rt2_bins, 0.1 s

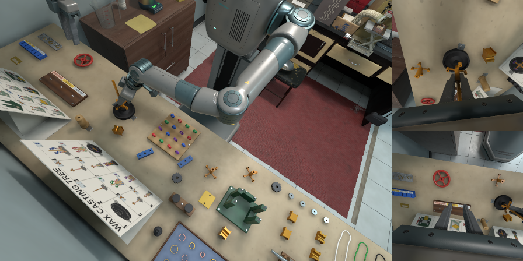R 574 -524 1076, 18 0 -98, 0 100 0, 35. L 623 -228 942, 21 -45 -87, 91 42 0, 15. Base. Camera 906 287 1696, -44 -18 -88, -58 81 12

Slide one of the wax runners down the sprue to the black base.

0 128 128 128 128 128 128 186 128 128 126 128 128 128 255 128 128 128
